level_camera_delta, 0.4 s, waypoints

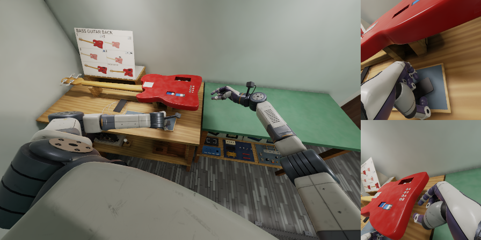R 192 472 532, -91 41 7, 8 0 100, 10, tips 15 29 125, 16 65 125, 6 44 74, -10 40 66, -21 39 59. L -94 633 446, 11 99 4, 20 2 -98, 28, tips 16 -17 106, 16 -77 108, 6 -43 74, -10 -41 66, -22 -39 59. Base. Head 26 53. Camera 1441, 0 80 60, 100 0 0

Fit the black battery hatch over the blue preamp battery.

R499500500500500500501t500500500i499500501m500500500r500500501l501500500 L499500500500500501486t501488500i501512500m500500500r500500500l500500500 B500500500 E499500
